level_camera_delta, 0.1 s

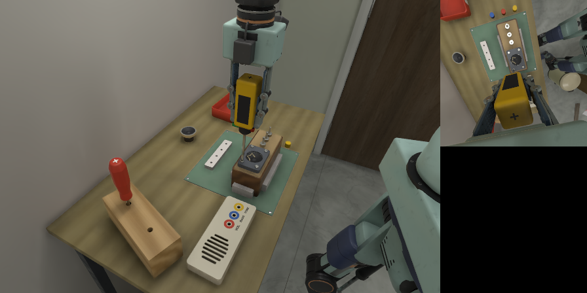R 64 306 479, 1 100 0, 89 -1 -46, 41. Camera 525, 1 64 77, 100 -2 0

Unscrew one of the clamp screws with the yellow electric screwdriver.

R500506500500500500487
